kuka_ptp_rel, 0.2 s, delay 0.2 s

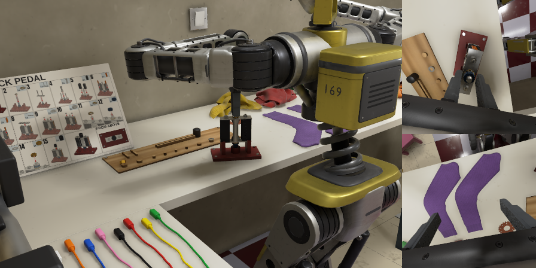R joints 101 78 -79 132 -73 105 -124, 300 -291 1053, 0 0 -100, 0 100 0, 110. L joints 87 28 -84 125 91 -95 157, 306 55 969, 0 0 -100, -86 50 0, 26. Torso joints 410. Base. Camera -619 805 1347, 78 -52 -36, -57 -82 -3

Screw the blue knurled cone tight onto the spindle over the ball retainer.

L: PTP_REL {A1 0.20, A2 -0.04, A3 -0.17, A4 -0.04, A5 0.18, A6 0.08, A7 -15.08}
L: GRIP(0.0)
